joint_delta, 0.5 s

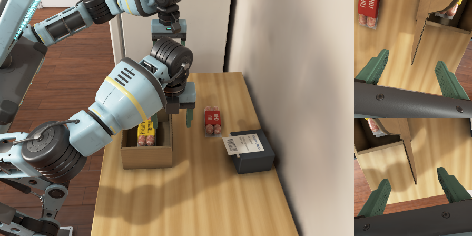R joints 143 22 -83 60 103 -107 -48, 619 -165 1042, 0 9 -100, 100 1 0, 76. L joints 144 22 -85 60 104 -107 -48, 621 167 1041, 0 -8 -100, -100 0 0, 76. Torso joints 297. Base. Camera 602 -808 1623, 4 75 -66, 100 -4 0

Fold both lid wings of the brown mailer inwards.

R482510500525492516510462 L484506500519492515508462 B500500500
